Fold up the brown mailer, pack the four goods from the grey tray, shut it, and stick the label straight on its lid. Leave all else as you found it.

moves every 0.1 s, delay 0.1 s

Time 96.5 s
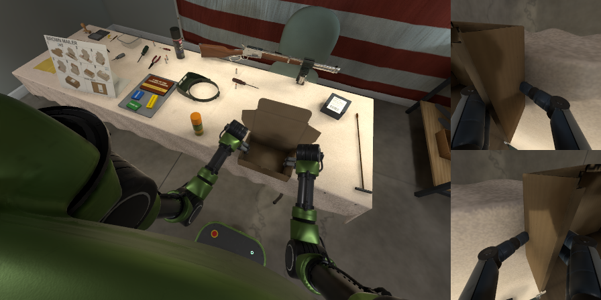C560 R583698339485593533409474533020t500497642i512535646m488533646e559654243 L522701366544590506419537546003t500498642i512477644m488478646e465654283 E524560

R497502500498502494500
R498502501498502494500
R498502500497501494500t500502499
R498501501497501494500m500499500
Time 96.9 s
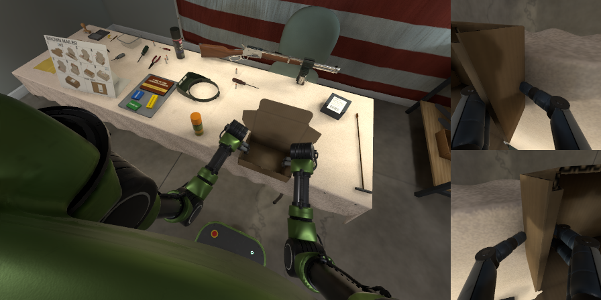C560 R583698339492595530408481535028t500493644i512539647m488537647e558653244 L522701366544590506419537546003t500498642i512477644m488478646e465654283 E524560

R498501500497502494500t500504498i500498500
R498502500498502494500
R498501500
Rt500505498
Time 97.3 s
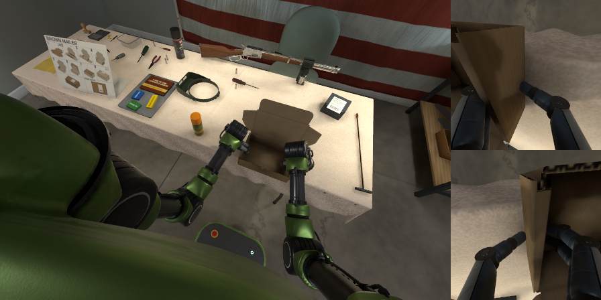C560 R582699340500596527408489538028t500493643i512539647m488537647e558653246 L522701366544590506419537546003t500498642i512477644m488478646e465654283 E524560

R499500500499500499500t500505497m500498499
Rt500506497i500498499
hold
Ri500498500
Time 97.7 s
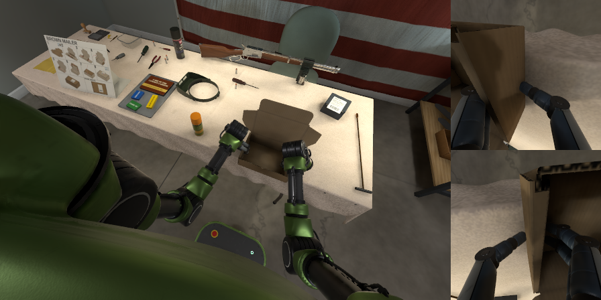C560 R582699340502597526408491538026t500493643i512538646m488536646e557653246 L522701366544590506419537546003t500498642i512477644m488478646e465654283 E524560

Rt500506497i500498500
Rt500504499i500492500m500492500
R498499500501500501500t500512494i500484498m500484498
R497499501501500502500t500520489i500478496m500478496
R497499501501499502500t500520488i500482496m500482496
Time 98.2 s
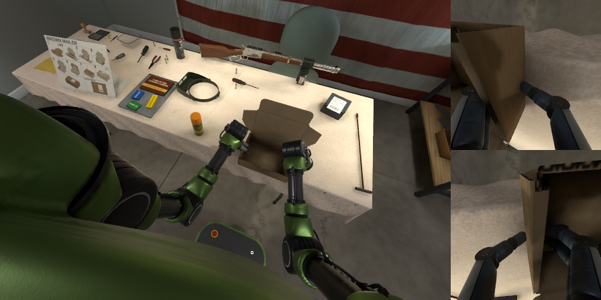C560 R582699340502597526408491538023t500493643i512534646m488532646e557653246 L522701366544590506419537546003t500498642i512477644m488478646e465654283 E524560

R498500501501499502500t500523487i500482496m500482496
R498499500501499502500i500484496m500484496
R498499500501499503500
R498499500501499503500
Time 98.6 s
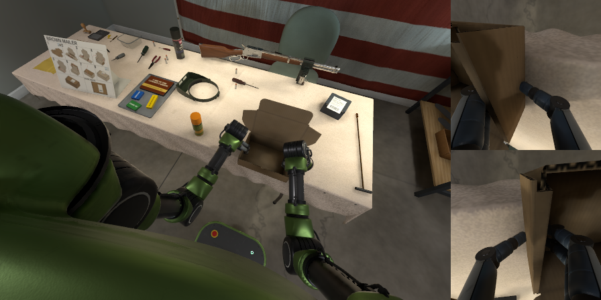C560 R582699340499596527408489538016t500495642i512529646m488527646e557653246 L522701366544590506419537546003t500498642i512477644m488478646e465654283 E524560

R499499500502499503500
R499499500502499503500
R499499500502499504500
R499498500502498505500
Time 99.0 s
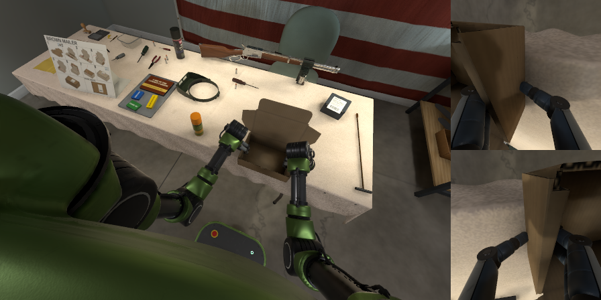C560 R583699339496596529408485537011t500497642i512526645m488526645e558653245 L522701366544590506419537546003t500498642i512477644m488478646e465654283 E524560

R500498500502498506500
R500497500503498506500
R500497500503498506500t500516490m500487496
R499497500503498506500
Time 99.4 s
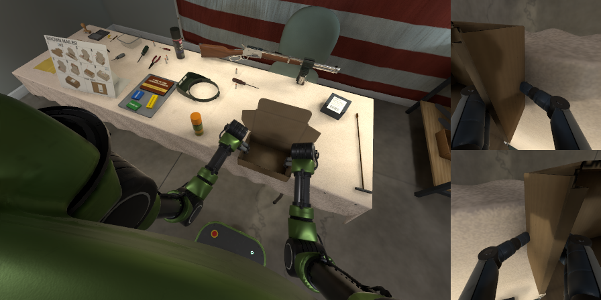C560 R583698339490595531408479534009t500499641i512526645m488526645e559654244 L522701366544590506419537546003t500498642i512477644m488478646e465654283 E524560

R499498500502499505500
R499499500502499504500t500517491i500486496m500484495
R499499500
hold
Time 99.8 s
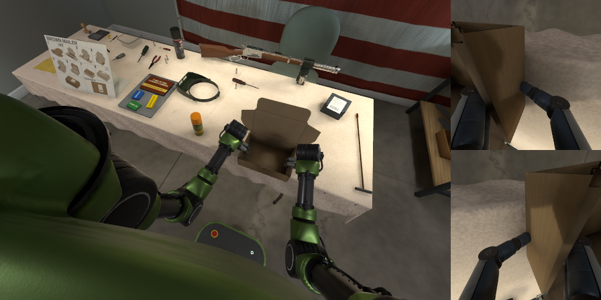C560 R583698339484593533409473532008t500501640i512526645m488525645e559654243 L522701366544590506419537546003t500498642i512477644m488478646e465654283 E524560

hold
hold
hold
R499500500503498507500
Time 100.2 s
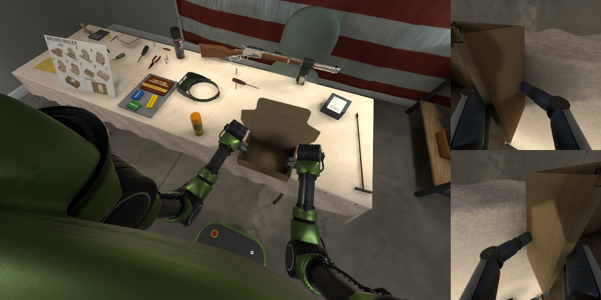C560 R583697339484593533409472532003t500502640i512522645m488522645e559654243 L522701366544590506419537546003t500498642i512477644m488478646e465654283 E524560

R499501500506496513500
R500502500508495518500
R500502500508495518500
R500503500507495516500
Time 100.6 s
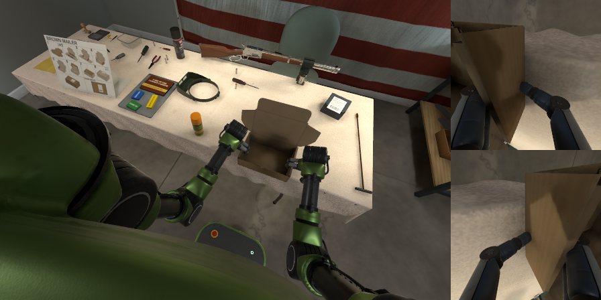C560 R583698339473589536412462529004t500500641i512522644m488522645e561654241 L522701366544590506419537546003t500498642i512477644m488478646e465654283 E524560

R499505500506496511500i500491498m500489496
R499507500
R499508500503499503500
R500507499502500500500
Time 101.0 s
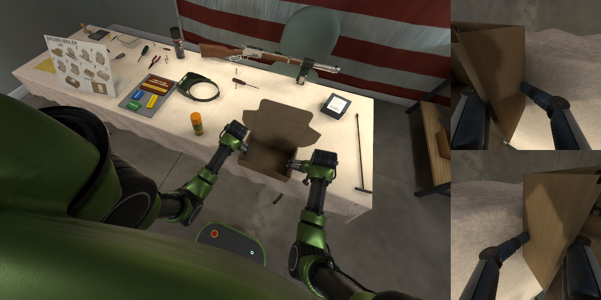C560 R583700339461583539416450523006t500498642i512523644m488521645e562654241 L522701366544590506419537546003t500498642i512477644m488478646e465654283 E524560

R500508499501500498500
R500509499500500498500t500519488
R500510499500500499500
hold
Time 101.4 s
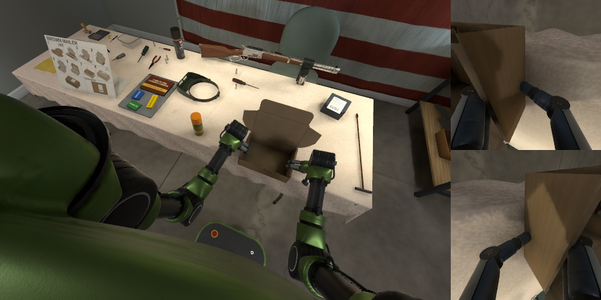C560 R584701340464585539415453524006t500501641i512525644m488522645e562654241 L522701366544590506419537546003t500498642i512477644m488478646e465654283 E524560

Rt500516490i500485497m500486495
hold
hold
R498498501499500497500 L499497501501500502500
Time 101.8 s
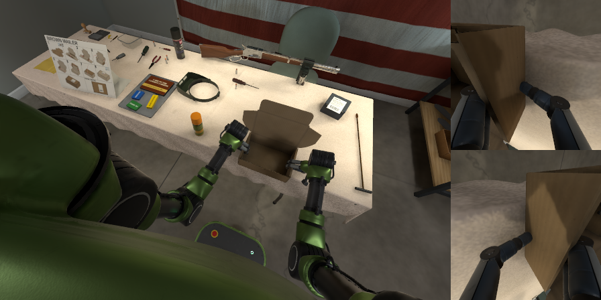C560 R584701340465585539415454525005t500502640i512525643m488523645e562654242 L522701367544590506419537546003t500498642i512477644m488478646e465654284 E524560

R496489505497502493500 L498492506501500504500
R493490516496502491500 L495493516502500505500
R490495528496503491500 L492496528502499505500t500488494i500517493m500518494
R484500545496503490500t500518489i500486497m500484495 L486500543503498506500t500486493m500519494
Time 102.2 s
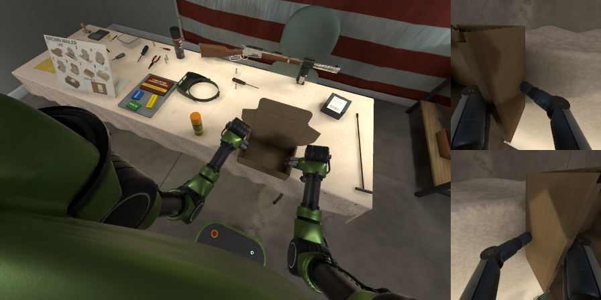C560 R583699342472589536412461529004t500502641i512523644m488523645e561653243 L521699369540592508417532546003t500498642i512477644m488478646e466654284 E524560

R480501560496503489500 L482500558503497508500t500488494i500515494m500517495
R476499573497502488500 L479500571504497509500t500490495i500512495m500514496
R475498578498502487500 L478499576505497508500t500487493i500514495m500516495
R476498572499501489500t500519488i500486496m500484495 L479499571505498506500t500484491i500516494m500518494
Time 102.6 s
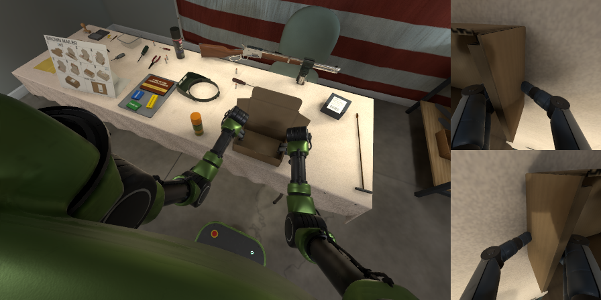C560 R577700363485594532409474533003t500501641i512522645m488522645e560647262 L515700390531594512413522544004t500499643i512478644m488479647e471650297 E524560

R479497561500501492500 L481499561504499505500t500483489i500517493m500519493
R485497543 L486499543502499503500
R491497527500501498500t500521486 L491499527
R497498511499501500500 L497499511499500500500m500518494
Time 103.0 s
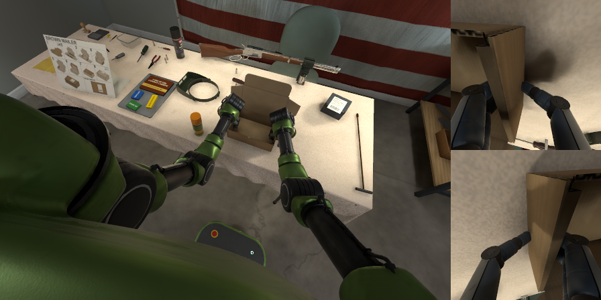C560 R571700383494595531408483534003t500501642i512522644m488522645e557631285 L509700409526595516412516544003t500499643i512478644m488479646e475642312 E524560

R500498500 L501499500t500487494i500512496m500514496
R501499495499500501500 L502499496t500490495i500510497m500512497
Lt500489494i500510496
Lt500487493i500511496m500513496
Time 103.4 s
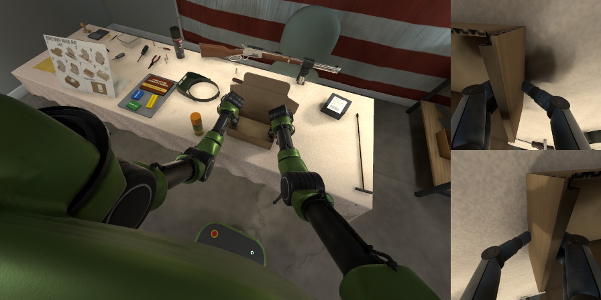C560 R570700384493595530408483535003t500501642i512522644m488522645e556627289 L508700411526595515412517544004t500500644i512478644m488479647e475640315 E524560

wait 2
Lt500485491i500513495m500515495
Rt500516490i500489497m500489497 Lt500487492i500510496m500512496
R500498499t500506497i500496499m500496499 L500498499t500496498i500504499m500504499
R500497499499501500500t500499500i500501500m500501500 Lt500501500i500499500m500499500
R500499499t500498500i500502500m500502500 Lt500502500i500498500m500498500
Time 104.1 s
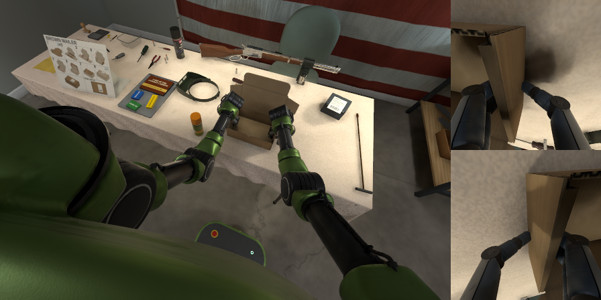C560 R570700384493595529408483535005t500500643i512522645m488522645e556628288 L508700410526595515412517544005t500500644i512478644m488479647e475640314 E524560

R500501498500500500500t500497499i500503500m500503500 L500500499t500503500i500497500m500497500
R500500498t500497499i500504500m500504500 L500499499t500504500i500496500m500496500
R500494499503499499500t500477501i500513501m500512501 L501495499501500500500t500523501i500487502m500488500
R500478502505499498500t500470503i500521502m500521501 L502481499504501501500t500528502i500478502m500481500
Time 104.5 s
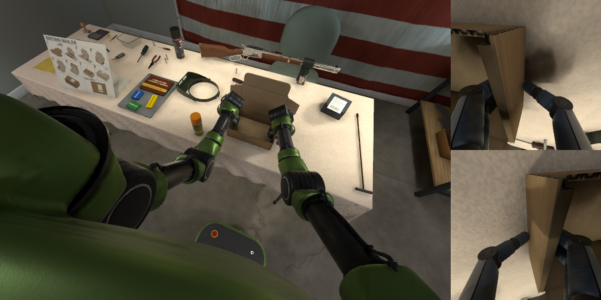C560 R570700384493595529408483535013t500496642i512526645m488526645e556627289 L508700410526595515412517544013t500505644i512474644m488475647e475640314 E524560

R499462503506499496500t500471503m500518501 L503465500507501502500t500531502i500472502m500476500
R498449499507499495500t500480501i500510500m500509500 L502451498509502503500t500533500i500474500m500474499
R498445492508499496500i500501500m500501500 L499444493510503504500t500529499i500478500m500477499
R499450479508499498500t500495500i500496500m500496500 L492443485509504506500i500485499m500487499
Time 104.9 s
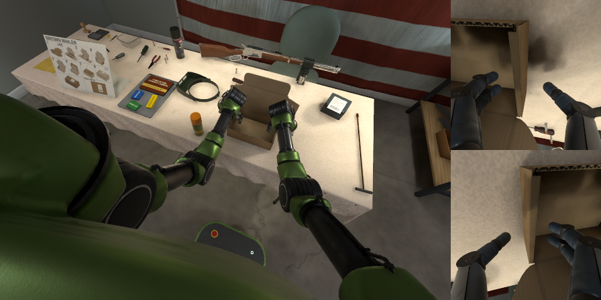C560 R570687385497593536407484533063t500464645i512545647m488544646e555631285 L509688410524595522412511546080t500543646i512444647m488448647e475642312 E524560

R500458467507499500500i500494500m500494500 L485443478508504507500i500493500m500496500
R502469452505498502500 L477448469506504508500t500504500i500501500m500503500
R504479440504497503500 L469453462504504509500i500504500
R506488429502496504500i500498500 L460461457502504509500i500506500m500503500
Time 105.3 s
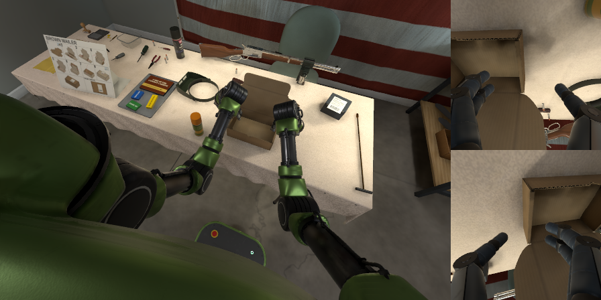C560 R570673374496590543406482530060t500461645i512539647m488539646e555640273 L503669403518594530414500551102t500558645i512435647m488441647e474646305 E524560

R509493422501495505500 L453468455500503509500i500506500
R513498417500494505500 L445478456497502509500i500505500
R516501416499494505500 L439488458494501508500
R521503416499494505500 L431499462491500508500
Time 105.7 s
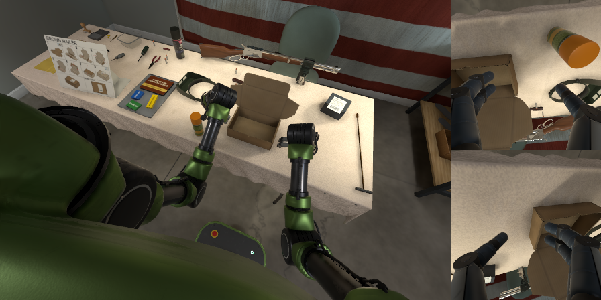C560 R573670348489589545406476524060t500461645i512538647m488538646e557651252 L487658389509595530417491554099t500558645i512442647m488443647e468651296 E524560

R525504419499495504500 L426508465489499507500
R529506421498497503500 L422516469487499507500
R532507423498499502500 L420521472487498506500
R533507426498501502500 L419526476487497505500
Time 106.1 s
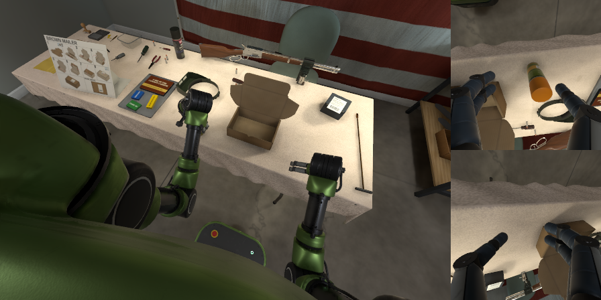C560 R582672321482589543406472519060t500461645i512538647m488538646e557656228 L461661377501598517417491555098t500558645i512443647m488443647e460654288 E524560

R534508428498503501500 L419529479488497504500
R534508432497505500500 L420532483489497503500
R534508435497507500500 L422534488491498502500
R534508440497508499500 L424534492493498501500
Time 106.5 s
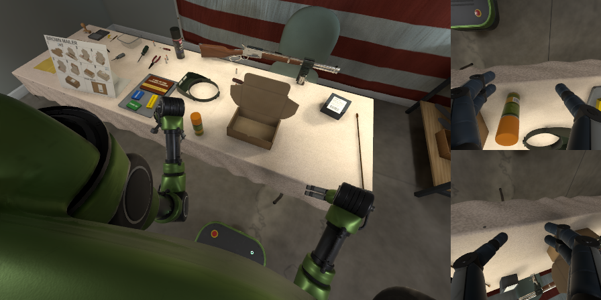C560 R593674296482589542407471523060t500461645i512538647m488538646e549655210 L434671371497600503416496553098t500558645i512443647m488443647e454655283 E524560

R533508444496509499500 L428534496496498500500
R531508449496509499500 L433532499498499499500
R529507455496509499500 L439530501
R523506466496507500500 L453523502502500499500
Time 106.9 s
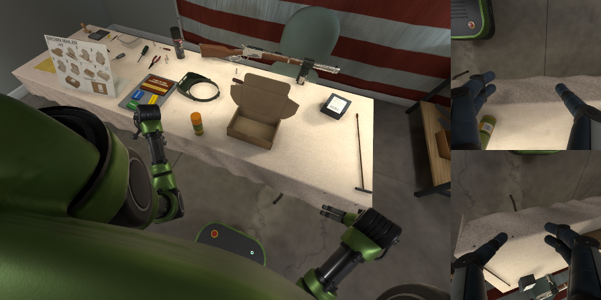C560 R605677277486591540410472533060t500461645i512538647m488538646e539653205 L409683369499600497415500552098t500558645i512443647m488443647e450655283 E524560

R516504478496505500500 L469515501
R509503489 L484508501
hold
hold
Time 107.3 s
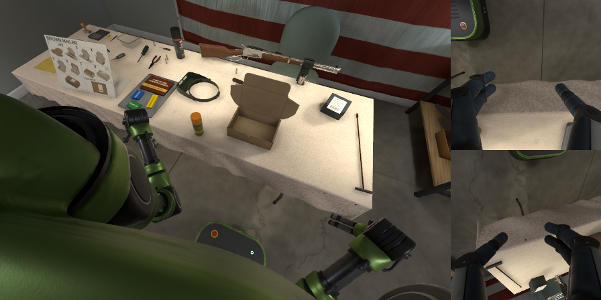C560 R610678270488592538412473539060t500461645i512538647m488538646e537653207 L399688370500600499415500552098t500558645i512443647m488443647e447654285 E524560

L500499499
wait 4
R501500498
hold
hold
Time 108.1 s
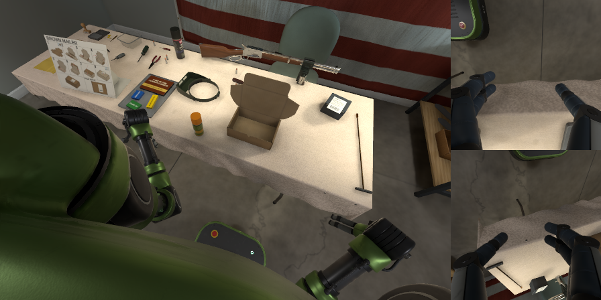C560 R610679270489592537412473539060t500461645i512538647m488538646e537653208 L399689370499600499415500552098t500558645i512443647m488443647e447654285 E524560

hold
R501499499 L500498499
R501495499e501495501 L500494499e500495499
R500487499e500487501 L500486499e500487499
R500477499e501479500 L500477499e500479500
R500470499e501475501 L500470499e500475501
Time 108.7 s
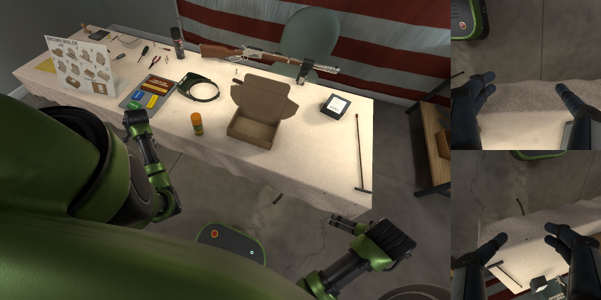C560 R610678270489592537412473539060t500461645i512538647m488538646e537653208 L399688370499600499415500552098t500558645i512443647m488443647e447654285 E524560

R500469499e502474501 L500468499e500473501
R500471499e501474501 L500469499e500473500
R500476499e499473500 L500475499e500474499
R500484499e498477499 L500483499e501478498
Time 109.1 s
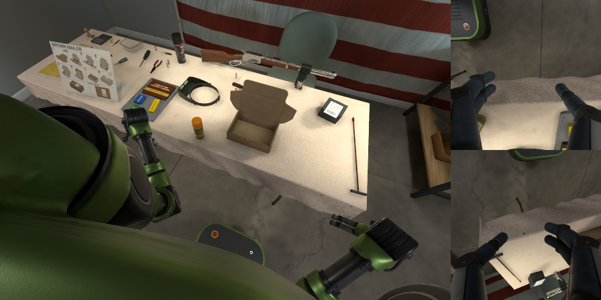C560 R610677270489592537412473539060t500461645i512538647m488538646e537654208 L399687370499600499415500552098t500558645i512443647m488443647e447654285 E524560

hold
hold
hold
hold
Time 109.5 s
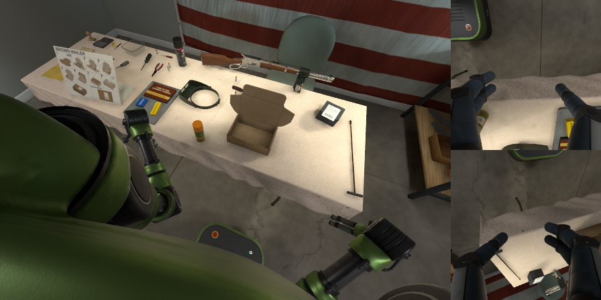C560 R610679270489592537412473539060t500461645i512538647m488538646e537653208 L399689370499600499415500552098t500558645i512443647m488443647e447654285 E524560

hold
L500499499 B504505500
B511512500
B518521500
R498499503 B524528500
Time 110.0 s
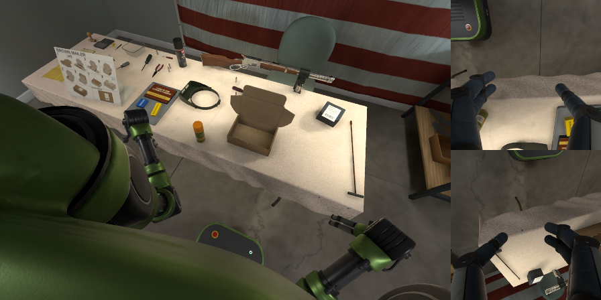C559 R610679271488592538412473539060t500461645i512538647m488538646e536653210 L398688371499600500415499552098t500558645i512443647m488443647e446654287 E524560

B530536501
B535541501
B538546500
B541549500
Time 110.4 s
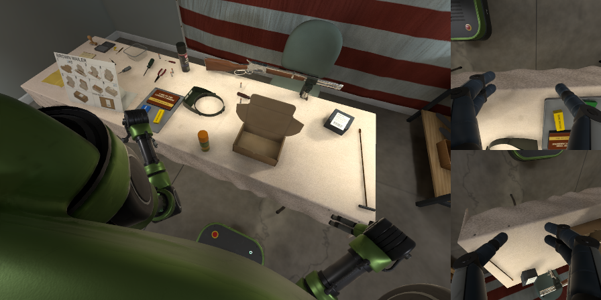C560 R610679270489592537412473539060t500461645i512538647m488538646e537653208 L398688370499600499415500552098t500558645i512443647m488443647e447654285 E524560

B543551501
B544551501
B543551501
B541549500
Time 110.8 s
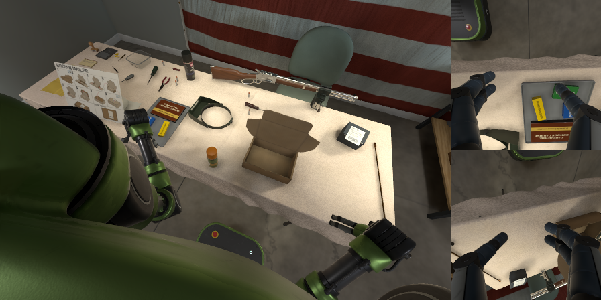C560 R610679270489592537412473539060t500461645i512538647m488538646e537653208 L399689370499600499415500552098t500558645i512443647m488443647e447654285 E524560

B538545500
B534540500
B529534501
B523527501
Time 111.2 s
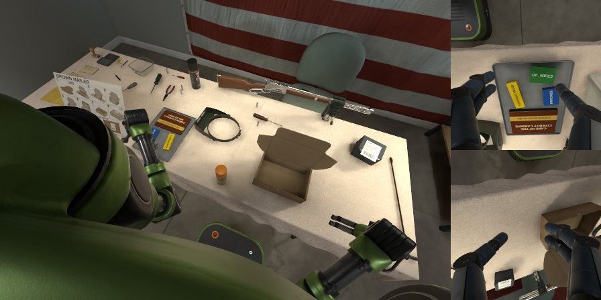C560 R611678269489592537412474539060t500461645i512538647m488538646e537653207 L399689370499600499415500552098t500558645i512443647m488443647e448654283 E524560

B517520500
B511512500
hold
hold
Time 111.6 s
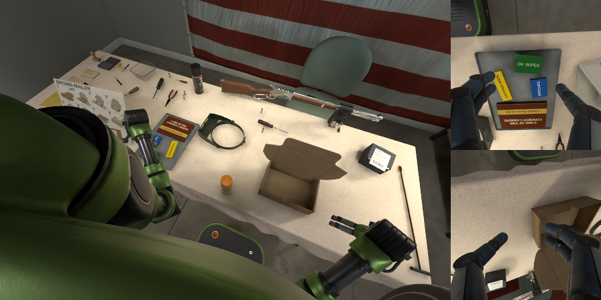C560 R611678269489592537412474539060t500461645i512538647m488538646e537653206 L399689369499600499415500552098t500558645i512443647m488443647e448654283 E524560

hold
hold
hold
hold
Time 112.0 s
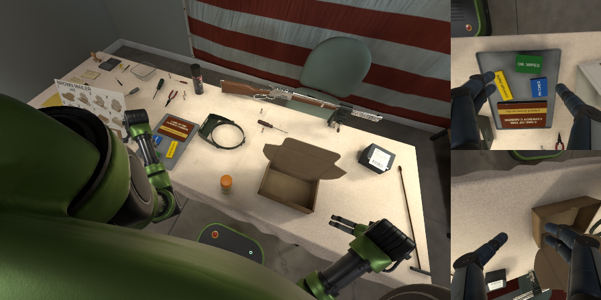C560 R610679270489592537412473539060t500461645i512538647m488538646e536653208 L398688370499600499415500552098t500558645i512443647m488443647e447654285 E524560

hold
hold
hold
L497521497
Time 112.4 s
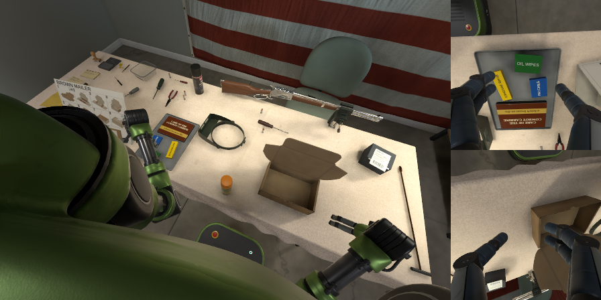C560 R610679270489592537412473539060t500461645i512538647m488538646e537653207 L399689370499600499415500552098t500558645i512443647m488443647e447654284 E524560

L494542497500499499500
L493555496
L494553496
L495546495501500500500
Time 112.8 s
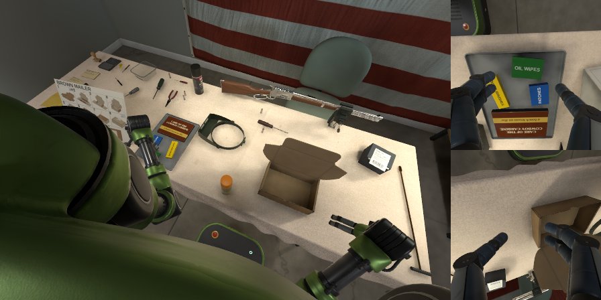C560 R610679270489592537412473539060t500461645i512538647m488538646e537653208 L397700370500600499414501552098t500558645i512443647m488443647e447655283 E524560

L497539496502500500500
L498528497
L500519498
hold
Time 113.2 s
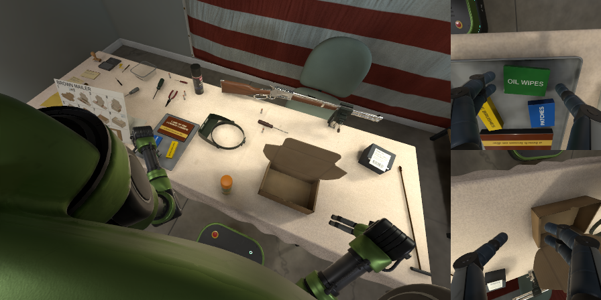C560 R610679270489592537412473539060t500461645i512538647m488538646e537653208 L396714369501600500414501551098t500558645i512443647m488443647e448655282 E524560

L501503500
hold
hold
hold
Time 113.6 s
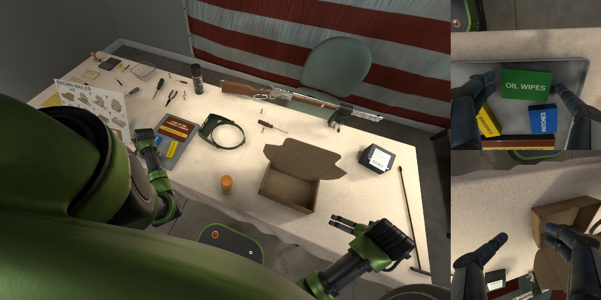C560 R610679270489592537412473539060t500461645i512538647m488538646e537653208 L396717369500600500414500551098t500558645i512443647m488443647e448655282 E524560

Lt500496500i500504500m500504500
L500500499t500488500i500512500m500512500
Lt500488500i500512500m500512500
Lt500488500i500512500m500512500
Lt500496500i500503500m500503500
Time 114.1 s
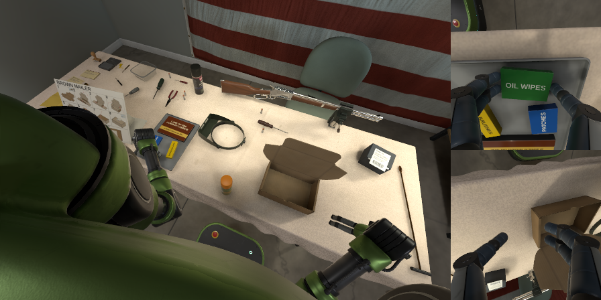C560 R610679270489592537412473539060t500461645i512538647m488538646e537653208 L396717369500600500414500551078t500548645i512453647m488453647e448655282 E524560

Lt500486499i500510500m500510500
Lt500475496i500518498m500518498
Lt500470494i500523497m500523497
Lt500472495
Lt500470494i500527496m500526496
